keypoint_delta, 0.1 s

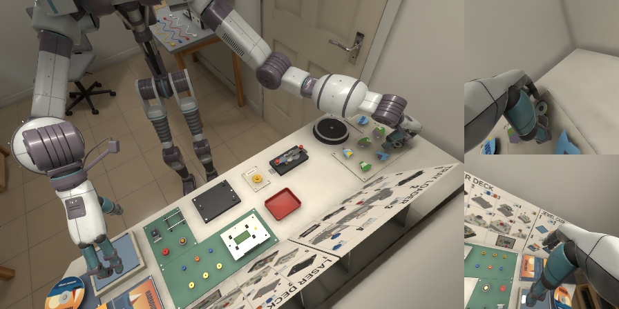R -339 557 198, 0 100 0, 22 0 -98, 119, tips 21 -14 152, 30 130 154, 6 130 155. L 576 828 632, 3 100 1, -93 3 -37, 29, tips 24 -24 133, 25 -92 135, 8 -54 93. Base. Camera 849, -8 79 60, 99 11 0

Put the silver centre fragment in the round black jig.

R500500500 L500502500497501498505500501t500500500i500499500m501500500 B500500500
